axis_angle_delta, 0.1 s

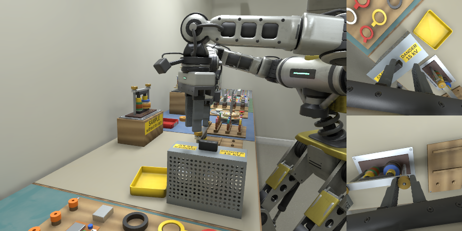R 439 -61 131, 0 0 -100, -45 -89 0, 25. L 577 210 199, 0 0 -100, 6 -100 0, 36. Base. Camera 739 704 335, -22 -95 -22, -98 22 2

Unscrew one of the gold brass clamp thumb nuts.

right position: 0.0 0.0 0.1; rotation: 0.00 0.00 1.00 29.5; gripper: 0.0
left position: 0.1 0.0 0.0; rotation: -0.05 0.00 -1.00 3.1
base: 0.0 0.0 0.0
